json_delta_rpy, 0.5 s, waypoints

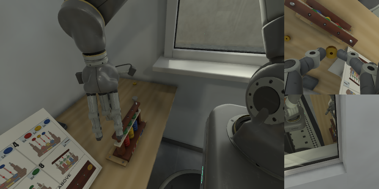R 463 -15 211, -2 -1 -100, -54 84 0, 21, tips 0 -24 175, 30 107 171, 0 20 177, -30 96 176. Base. Camera 216 230 511, 36 -72 -59, -91 -42 -5

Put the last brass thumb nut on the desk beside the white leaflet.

{"arm": {"position": {"x": 45.9, "y": -41.3, "z": -21.0}, "rotation": {"roll": -0.3, "pitch": 0.3, "yaw": -36.8}, "grip": 0.04, "thumb": {"thumb_x": 0.0, "thumb_y": 6.5, "thumb_z": -2.4}, "index": {"index_x": 0.0, "index_y": 0.9, "index_z": -0.5}, "middle": {"middle_x": 0.0, "middle_y": -10.4, "middle_z": -3.5}, "ring": {"ring_x": 0.0, "ring_y": -0.4, "ring_z": 0.2}}, "base": {"forward": -0.1, "left": 0.0, "turn_left": 0.0}}
